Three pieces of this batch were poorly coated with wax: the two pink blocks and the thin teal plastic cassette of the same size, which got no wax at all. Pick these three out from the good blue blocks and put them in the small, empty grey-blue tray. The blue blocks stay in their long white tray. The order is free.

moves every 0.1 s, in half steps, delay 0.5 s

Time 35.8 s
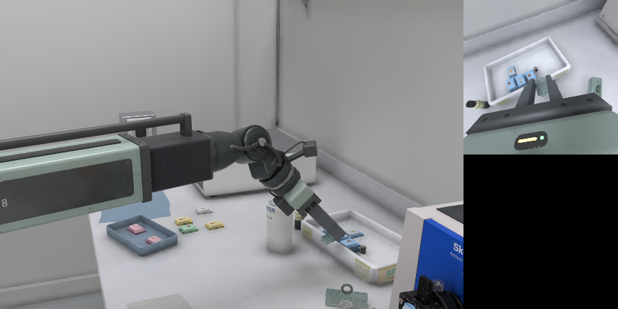C517 R546617493568572513519500402027e483569470

R398512535499516506500
R397512541499514508500
R399512543499514508500
R401512544501514508500
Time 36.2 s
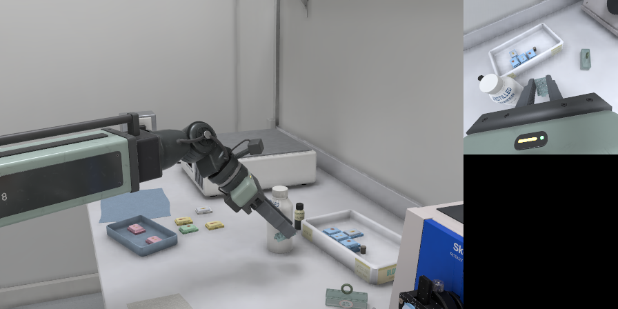C517 R522617495569572506508500400027e460569473

R399512545501514508500
R399512545499514508500
R397512545499514508500
R397514543501514510500
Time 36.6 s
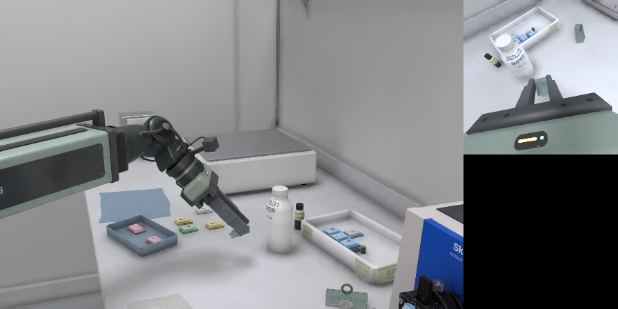C517 R500619503567574498497500400027e442569483

R395516541501514510500
R395518541501514512500
R397518539502514514500
R412520533502512514500
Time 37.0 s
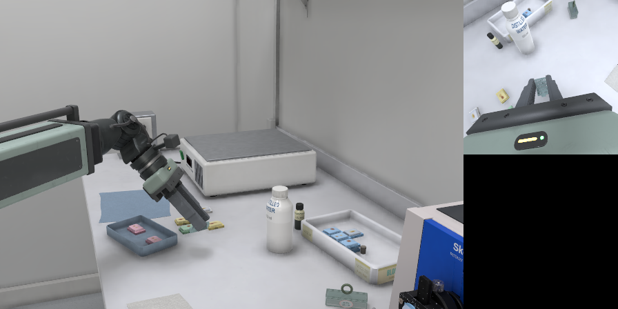C517 R478621512563577492487500401027e426569494

R431516527503510512500
R460512518501506508500
R485506506
hold
